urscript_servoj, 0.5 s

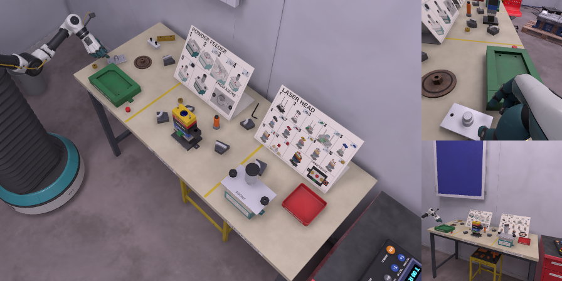R joints 36 -1 65 -47 -99 126, 556 -364 78, 39 -26 -88, -56 -83 0, 22, tips 15 21 125, 15 72 125, 6 44 75, -10 40 66, -21 39 60. Torso joints 390. Base. Camera -427 -1631 1503, 47 29 -84, 52 -85 0
servoj([0.6294, -0.0159, 1.1303, -0.8149, -1.7197, 2.1966])
rq_move(197)
set_thumb([0.015, 0.021, 0.125])
set_index([0.015, 0.072, 0.125])
set_middle([0.006, 0.044, 0.075])
set_ring([-0.010, 0.040, 0.066])
set_little([-0.021, 0.039, 0.060])
set_torso([0.390])
set_base([0.000, 0.000, 0.0000])

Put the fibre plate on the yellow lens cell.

servoj([0.6790, 0.0050, 0.9850, -0.7874, -1.6459, 2.2560])
rq_move(198)
set_index([0.014, 0.072, 0.125])
set_ring([-0.011, 0.040, 0.066])
